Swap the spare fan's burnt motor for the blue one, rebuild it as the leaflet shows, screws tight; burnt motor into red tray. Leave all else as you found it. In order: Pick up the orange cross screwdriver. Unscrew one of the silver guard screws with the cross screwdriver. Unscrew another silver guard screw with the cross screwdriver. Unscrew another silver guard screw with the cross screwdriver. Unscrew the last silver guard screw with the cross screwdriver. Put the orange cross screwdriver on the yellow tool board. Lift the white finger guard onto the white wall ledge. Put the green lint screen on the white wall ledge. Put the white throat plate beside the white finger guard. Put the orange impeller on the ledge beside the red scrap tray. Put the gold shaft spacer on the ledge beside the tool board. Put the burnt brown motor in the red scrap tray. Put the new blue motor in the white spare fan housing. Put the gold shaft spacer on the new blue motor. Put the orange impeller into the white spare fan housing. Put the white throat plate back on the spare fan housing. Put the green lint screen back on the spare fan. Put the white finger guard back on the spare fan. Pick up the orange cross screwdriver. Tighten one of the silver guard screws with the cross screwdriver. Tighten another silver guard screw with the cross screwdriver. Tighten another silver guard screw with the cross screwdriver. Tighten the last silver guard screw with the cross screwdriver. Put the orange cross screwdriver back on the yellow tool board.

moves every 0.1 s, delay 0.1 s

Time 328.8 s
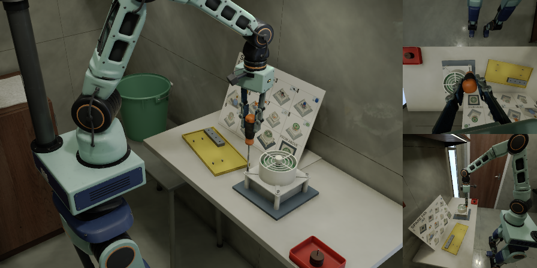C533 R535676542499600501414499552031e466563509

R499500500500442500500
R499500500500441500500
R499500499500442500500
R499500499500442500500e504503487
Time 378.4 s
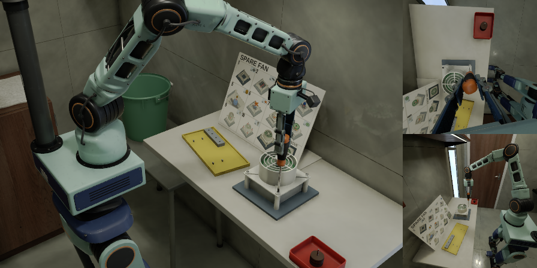C533 R555678516500600501434500425033e479573488

R500503501500560500500
R500503501500559501500
R501503500500560501500
R500503500500560501500
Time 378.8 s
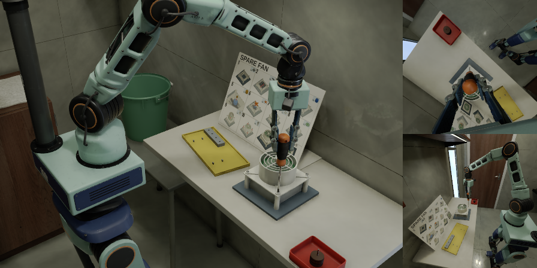C533 R556678516500600501400500504033e478571494

R500503500500560501500
R500503501500559501500
R500503501500560501500
R500503500500559501500
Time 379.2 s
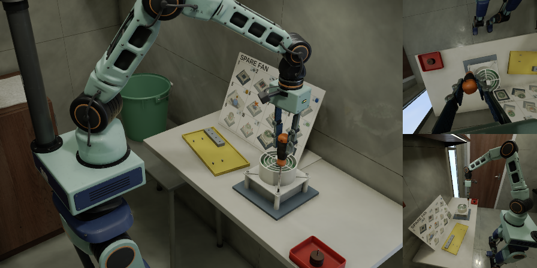C533 R556678516500600501441499581033e478570501

R500503500500559501500e501500509
R500503500500559500500
R499503500501560500500
R499503500501560500500
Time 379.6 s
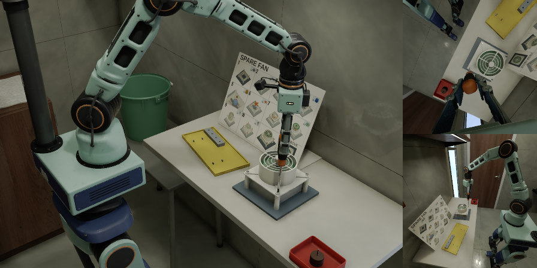C533 R556678516500600501526499597033e478569506

R500503500500560500500
R500503500500560500500
R499503500501559500500
R499503500500559500500
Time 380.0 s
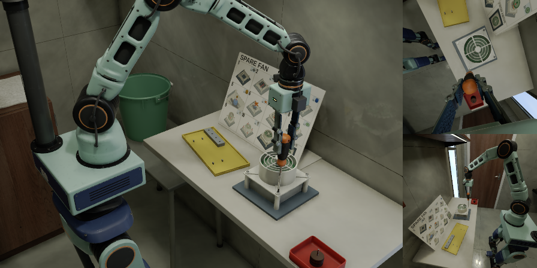C533 R556678515500600501592500539033e477569511

R499503500500559500500
R499503500500560500500e500500509
R499503500500559500500
R499503500500560500500
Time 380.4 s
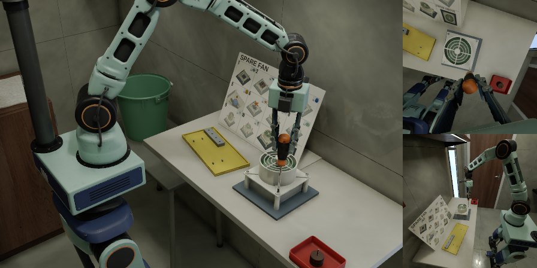C533 R556678515500600501588500453033e477568516

R499502501500555500500
R499499501500532500500
R500495500500503501500
R500495500500473501500
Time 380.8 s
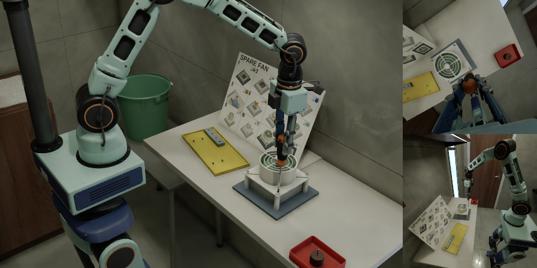C533 R556678515501600500535500406033e476569520

R501498500500452500500
R501500500500444499500
R501500500500443500500
R501499500500442500500
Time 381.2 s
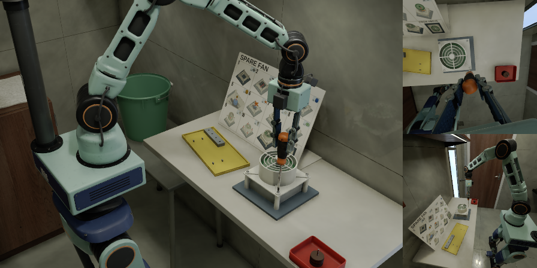C533 R556677515500600500582500443033e476568517

R501499500500442500500e501500485
R501500500500442500500
R501500500501442500500
R500500502501442500500
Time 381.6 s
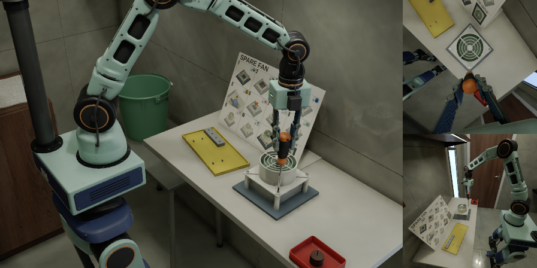C533 R556677515500600501596500528033e477568511

R500500501500442500500
R500500501499441500500
R500500501500442500500
R499500501500442500500
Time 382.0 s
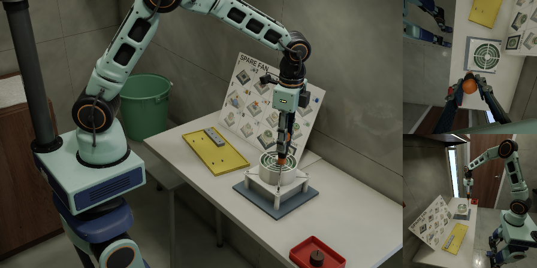C533 R556677516500600501539499592033e477568507

R499500500500443500500e501502486
R499500501500442500500
R499500500500442500500
R499500500500442500500
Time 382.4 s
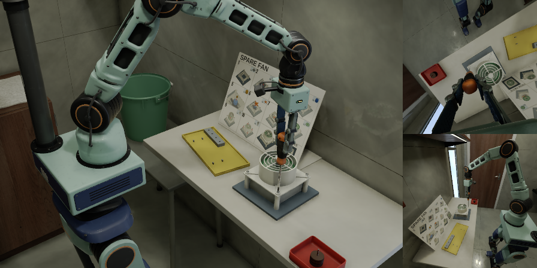C533 R556677516499600501453499588033e478569502

R499500500500443500500
R499499500500442500500
R499500500500442500500e501503485
R499500499500442500500
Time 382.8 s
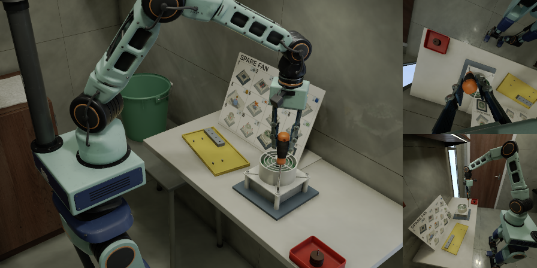C533 R556677516499600501402499519033e478570497

R500500499500442500500
R500500499500442500500
R500500499500442500500e502506482
R500500499500442500500
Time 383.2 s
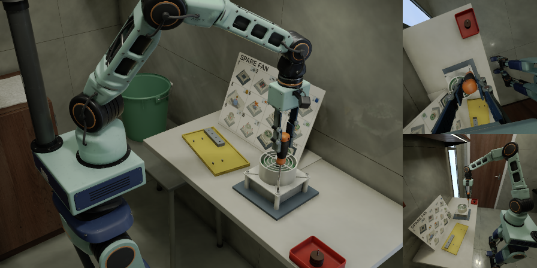C533 R555677516499600500423500436033e479572490

R500500499500442500500
R500500499500442500500
R500500499501447500500e503511478
R500500500501467500500
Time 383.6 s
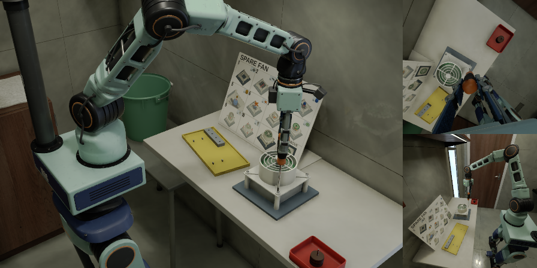C533 R555677515500600500502500400033e480575483

R501500500500489500500
hold
hold
R500503499500500500500
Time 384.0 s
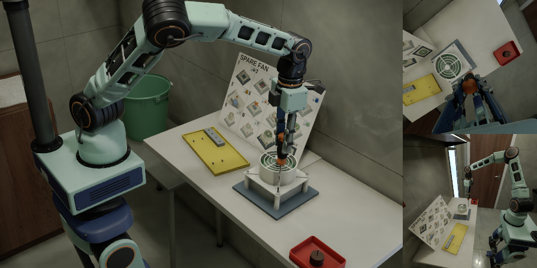C533 R556677515500600501531501405033e481577479

R499507499500504500500
R499506500500524500500
R499503501500547500500e498494512
R500503501500557500500
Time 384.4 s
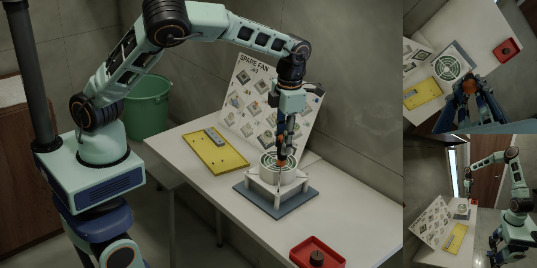C533 R555678515500600501516501401033e481577480

R500503501500559500500
R500503501500560500500
R500503501500559500500
R500503501500559501500
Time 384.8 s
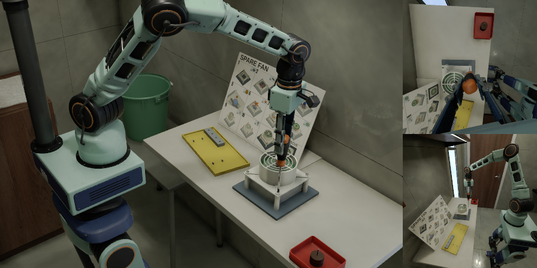C533 R555678516500600501434501425033e479573487

R501503501500560501500
R501503501500560501500
R500503501500560500500
R500503500500560500500
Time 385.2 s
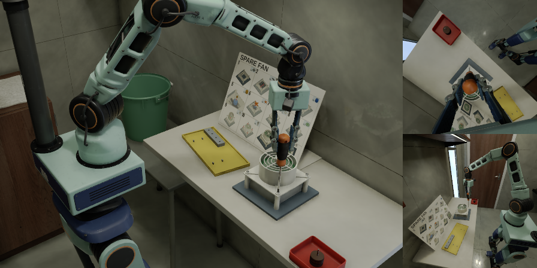C533 R556678516500600501400499504033e479571495

R501503500500559501500e501499511
R501503500500560501500
R500503500500556501500
R499503500500535500500
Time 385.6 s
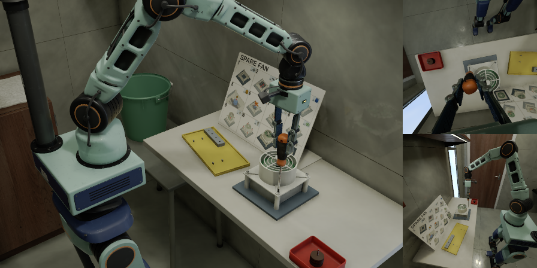C533 R556678516500600501441499581033e478570500

R499503500500513500500
hold
R500503500500502501500
hold
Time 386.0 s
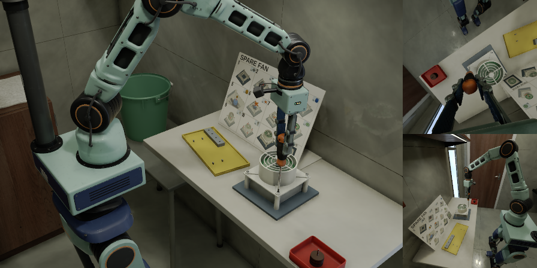C533 R556678516500600501467499594033e478569503

hold
R500503500501523501500
R500503499501545501500
R500503500500552500500
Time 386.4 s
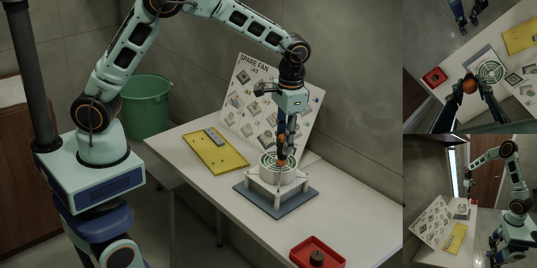C533 R556678516500600501480499598033e478569503

R500503500500553500500
R500503499500554500500e500500507
R500502499501551500500
R499502500501532500500
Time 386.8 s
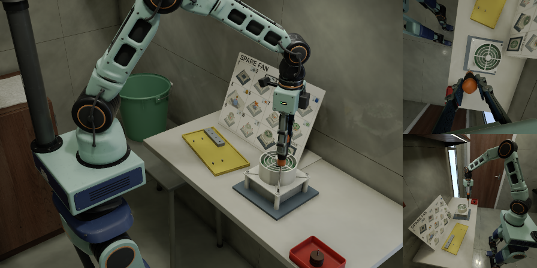C533 R556678516500600501554499584033e478569508

hold
hold
hold
R500502499500523501500
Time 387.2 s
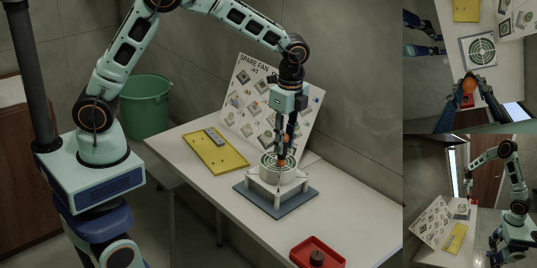C533 R556678516501600501574499567033e477569509

R500502499501543500500
R499502500501549500500
R499502500500546500500
R500502500500528500500
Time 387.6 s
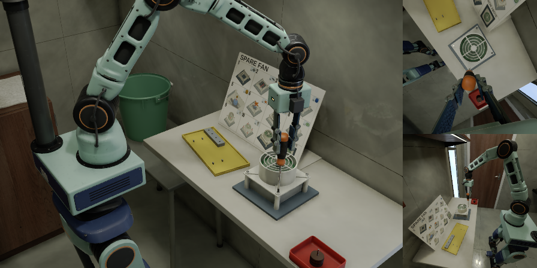C533 R556678515500600501597499524032e477569511

R500502500500510500500
hold
hold
R500502499500525500500
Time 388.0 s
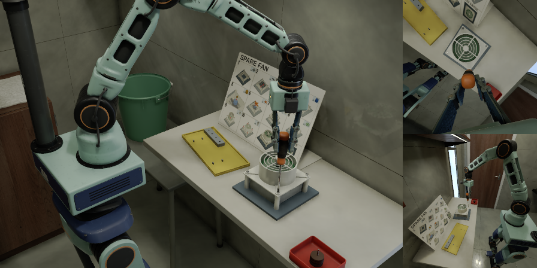C533 R556678515501600501600499500029e477569513

R499502499500549500500
R499502500500557500500
R499502500500557501500
R500502501500558501500
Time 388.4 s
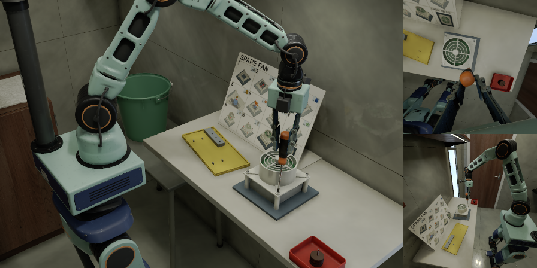C533 R556678515501600501585500447028e477569517

R500502501500553500500e500501509
R500500501499532500500
R499499499499511500500
hold
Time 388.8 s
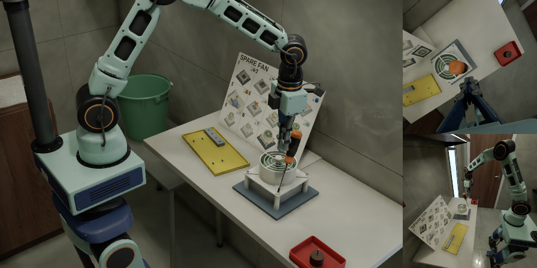C533 R555679515500600500529500404000e477569521

hold
R500500500500500500540
R500500500500500500540
R500500500500500500540
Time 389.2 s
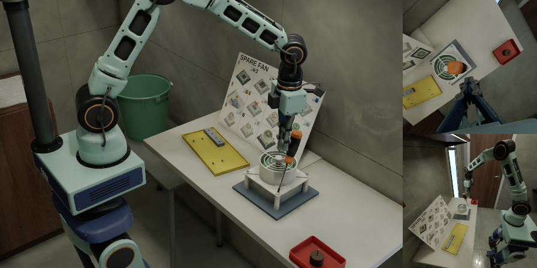C533 R555679515500600500527500404000e477569521

R500500500500500500540
R500500500500500500540
R500500500500500500534
hold
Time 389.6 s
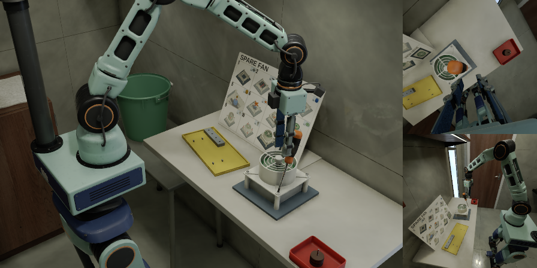C533 R555679515500600500527500404046e477569521

hold
hold
hold
R503501502500490502508
R506501505500481505500
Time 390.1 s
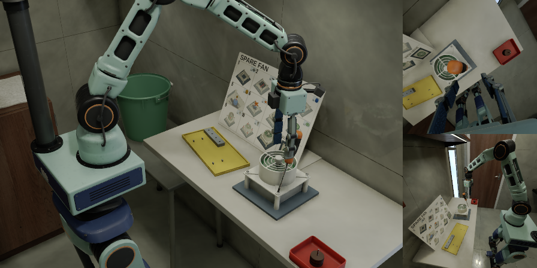C533 R555679515500600500527500404066e477569521

R507501505500478506500
R507501506500477506500
R506501505499476506500
R507501506499476506500
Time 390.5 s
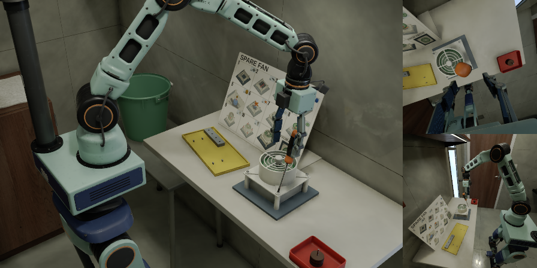C533 R558679517492600499556503417074e483573521

R507501506500477506500
R507501506500477506500
R507502505500476506500
R506502505500477506500
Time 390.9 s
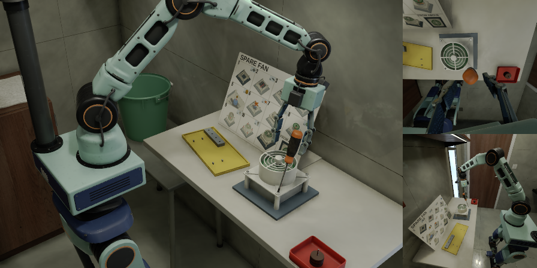C533 R561680520485599494581509443074e490579522

R507501504499477506500
R507500505500478505500
R505501505500482504500
R503501503500487503500
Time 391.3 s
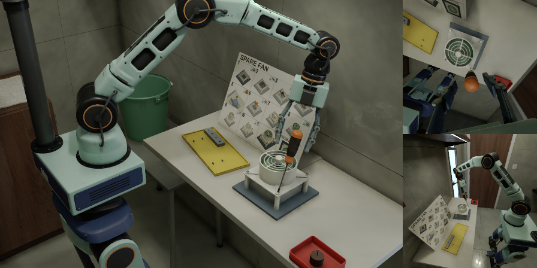C533 R564680522479597487595517474074e495584523

R502500502500494502500
R501500500
hold
R500500500500500499500
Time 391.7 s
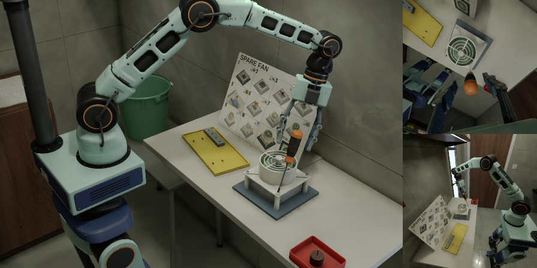C533 R565680523478596484597520486074e497586524

hold
hold
hold
R500500500500500500460
R500500500500500500460
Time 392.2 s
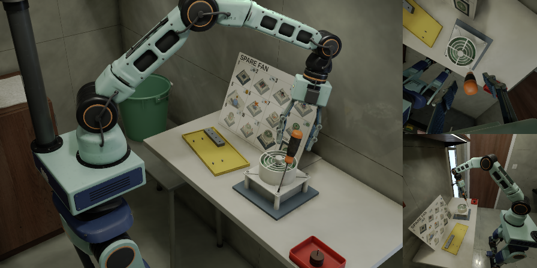C533 R565680523479596484597519486074e497586524

R500500500500500500460
R500500500500500500460
R500500500500500500460
R500500500500500500460
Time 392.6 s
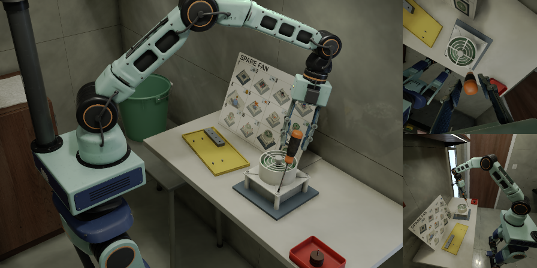C533 R565680523479596484597519486041e497586524

hold
hold
hold
hold
R498499498501500499500
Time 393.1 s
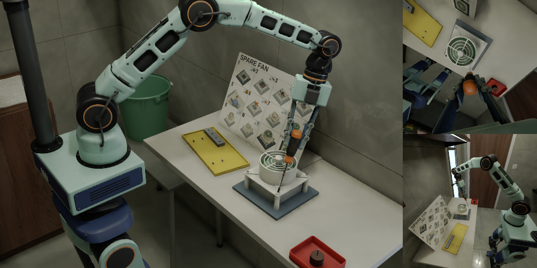C533 R565680523479596484597519486029e497586524

R495499496502500497500
R493498494504500495500
R491498493505500494500
R490498492505500494500
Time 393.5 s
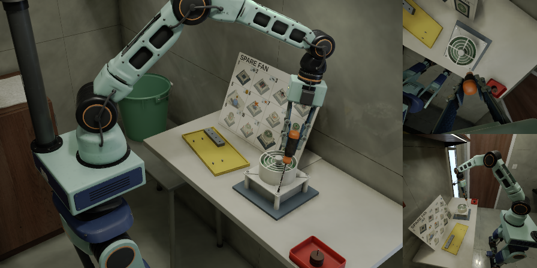C533 R563679521485598489598514487029e492581522

R489498491505500493500
R489499491505500493500
R490499492505500494500
R492500493504500496500
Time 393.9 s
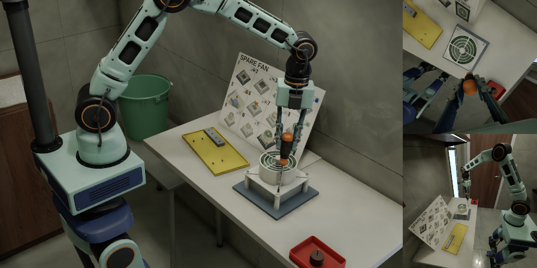C533 R558679517496600497599503488029e482572517

R495500495502500497500
R497500498501500499500
hold
R500500500
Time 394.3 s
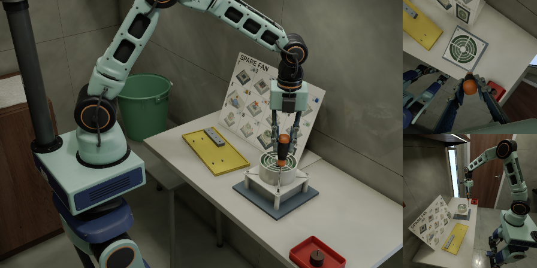C533 R556678516501600501599499488029e477568514

hold
hold
hold
hold
R500501500500512501500e501500499
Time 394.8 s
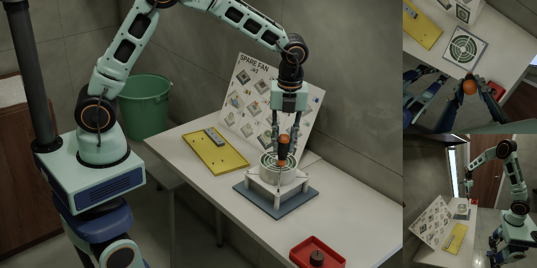C533 R556678516501600501599500488029e477568514

R500502500500524500500
R499502500500528500500
R500502500500527500500
R501502500500518500500
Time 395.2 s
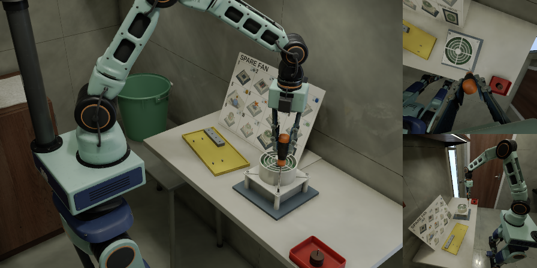C533 R556678516501600501592500461029e477568515

hold
R500502500500504500500
hold
hold
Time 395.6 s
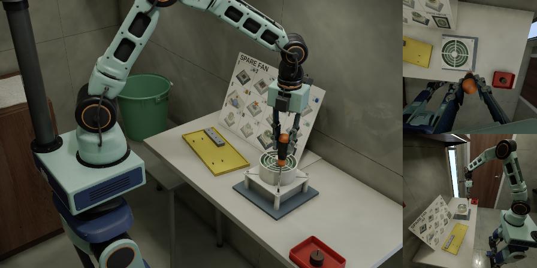C533 R556678516501600500586500448029e477568516

R500501500500493501500
R500501500500486501500
R500501500500489500500
R500501500500495500500
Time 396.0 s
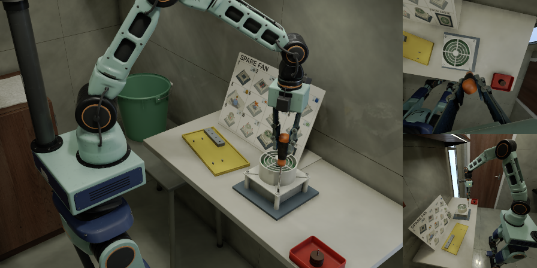C533 R556678516500600500590500457029e477569516

R500501500
hold
hold
R500496499
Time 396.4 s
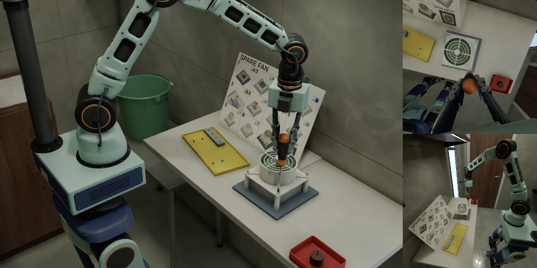C533 R556678516501600501592500461029e477568515

R500491499501496500500
R504489501501477500500
R509491505500456500500
R516495510500446500500
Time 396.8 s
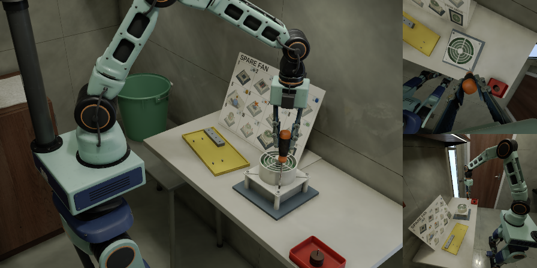C533 R557675516500600501599500485029e476568514

R522497514500445500500
R526499517501445500500e522515492
R528499520501445500500e524518492
R528500522500445499500
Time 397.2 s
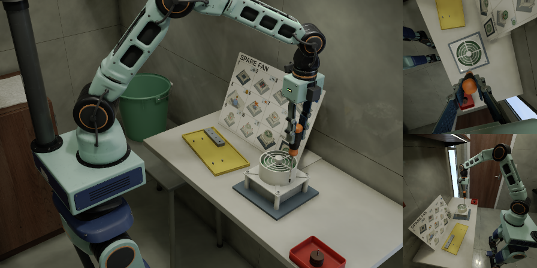C533 R567674523499600502577500563029e484573511

R527501525500445499500
R523502524501445499500
R519502521501446500500
R514501515500445499500
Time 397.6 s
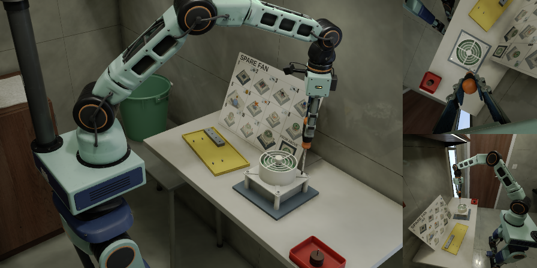C533 R578674533498600502504498600029e495582511

R509502511500444499500
R504501505500444500500
R501500501500445500500e504505488
R500500500501445500500
